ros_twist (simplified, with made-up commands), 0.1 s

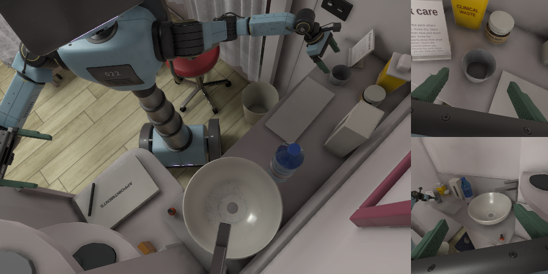R 406 -112 549, 12 94 -30, 99 -13 1, 110. L -64 768 164, 35 61 -71, 87 -50 -1, 98. Camera 574 364 1134, -33 -11 -94, 2 99 -12

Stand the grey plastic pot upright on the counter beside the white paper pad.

right_twist: {linear: {x: 0.000, y: 0.000, z: 0.000}, angular: {x: 0.00, y: 0.00, z: 0.00}}
right_gripper: {position: 0.110}
left_twist: {linear: {x: -0.013, y: -0.030, z: 0.041}, angular: {x: 0.00, y: 0.00, z: 0.00}}
left_gripper: {position: 0.098}
